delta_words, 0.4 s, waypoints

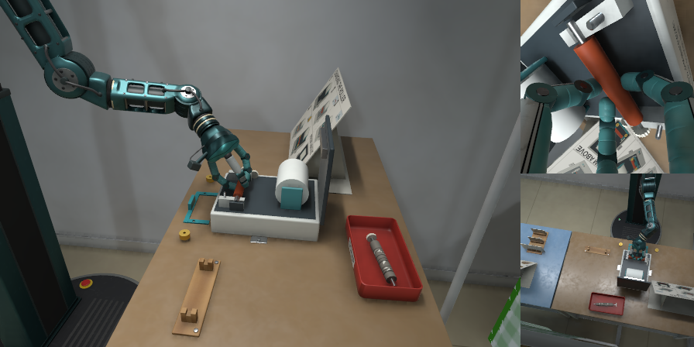R -34 479 791, 50 87 -5, -33 24 91, 19, tips 0 -15 149, 22 13 153, -12 7 149. Base. Camera 1353, 1 50 87, 100 -2 0

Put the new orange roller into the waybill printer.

R down 5 tipaway 0 close 15t500505498i482490491m508495495 B500500500
